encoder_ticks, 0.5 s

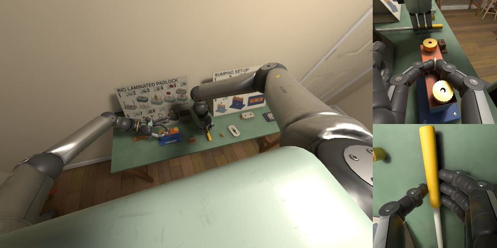R joints 77 31 -114 87 -74 -12 64, 466 -259 872, -11 -24 -96, 7 97 -25, 15, tips 0 -18 146, 23 14 146, 0 15 147, -23 14 146. L joints 50 30 -74 68 -54 39 102, 485 -6 954, -25 -90 -35, -96 27 -3, 0, tips 0 7 144, 23 -78 145, 0 -6 146, -23 -78 146. Torso joints 888. Base. Head -16 58. Camera 120 -19 1600, 50 -15 -85, -28 -96 0
2924,2398,750,3039,1203,1915,2776,15,0,-18,146,23,14,146,0,15,147,-23,14,146,2611,2393,1202,2822,1431,2497,3207,0,0,7,144,23,-78,145,0,-6,146,-23,-78,146,888,0,0,2048,1862,2713

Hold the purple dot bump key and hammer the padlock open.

2923,2396,750,3034,1205,1916,2773,32,0,-27,145,23,24,147,0,24,147,-23,26,147,2613,2393,1202,2819,1431,2498,3206,0,0,-15,131,23,-79,145,0,21,129,-23,-78,146,888,0,0,2048,1863,2713
